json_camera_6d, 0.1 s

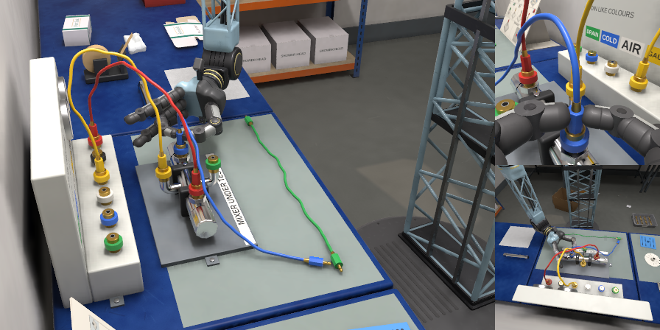R -146 -60 1255, -30 68 -67, -95 -17 26, 8, tips 0 -18 156, 30 104 173, 0 13 159, -30 95 176. Base. Camera 1574, 0 -82 -57
{"arm": {"position": [-0.146, -0.060, 1.255], "rotation": [-0.064, -0.712, -0.700, -0.950, -0.170, 0.260], "gripper": 0.008, "thumb": [0.000, -0.018, 0.156], "index": [0.030, 0.104, 0.173], "middle": [0.000, 0.013, 0.159], "ring": [-0.030, 0.095, 0.176]}, "base": [0.000, 0.000, 0.000]}

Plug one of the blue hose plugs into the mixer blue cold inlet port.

{"arm": {"position": [-0.145, -0.052, 1.261], "rotation": [-0.068, -0.710, -0.701, -0.950, -0.168, 0.263], "gripper": 0.000, "thumb": [0.000, 0.002, 0.144], "index": [0.030, 0.108, 0.170], "middle": [0.000, -0.020, 0.134], "ring": [-0.030, 0.095, 0.176]}, "base": [0.000, 0.000, 0.000]}
